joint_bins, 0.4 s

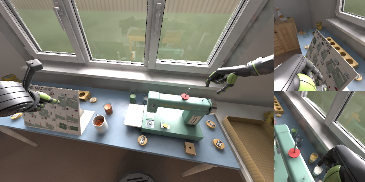R joints 88 90 -70 97 113 -73 -8, 414 -412 337, -8 24 -97, 93 36 1, 25, tips 15 19 124, 15 74 126, 6 43 75, -10 40 66, -21 39 60. L joints 81 73 -64 140 54 -109 134, 420 332 319, 48 -18 -86, -34 -94 1, 2, tips 15 -34 124, 16 -60 125, 7 -43 74, -10 -40 66, -21 -39 59. Torso joints 422. Base. Camera 105 4 637, 73 -9 -67, -11 -99 1

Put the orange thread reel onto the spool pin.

129 127 129 131 126 128 132 68 128 128 128 128 128 128 128 128 128 128 128 128 128 128 128 126 132 128 127 128 133 126 6 128 128 128 128 128 128 128 128 128 128 128 128 128 128 128 128 120 56 151
